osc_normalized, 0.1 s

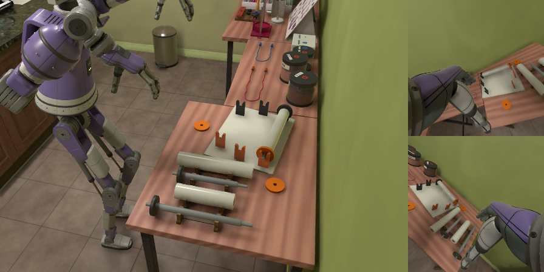R 362 -467 426, 0 0 -100, 100 0 0, 96, tips 15 -12 123, 21 106 124, 4 106 125, -13 107 122. L 418 -53 474, 0 0 -100, -100 0 0, 96, tips 15 12 123, 21 -106 124, 4 -106 125, -13 -107 122. Base. Camera 609 -1295 954, -5 77 -64, 100 6 -1

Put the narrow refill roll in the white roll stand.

[0.000, 0.000, 0.000, 0.000, 0.000, 0.000, -1.00, 0.000, 0.000, 0.000, 0.000, 0.000, 0.000, 0.000, 0.000, 0.000, 0.000, 0.000, 0.000, 0.000, 0.000, 0.000, 0.000, 0.000, 0.000, -1.00, 0.000, 0.000, 0.000, 0.000, 0.000, 0.000, 0.000, 0.000, 0.000, 0.000, 0.000, 0.000, 0.083, -0.100, 0.000]
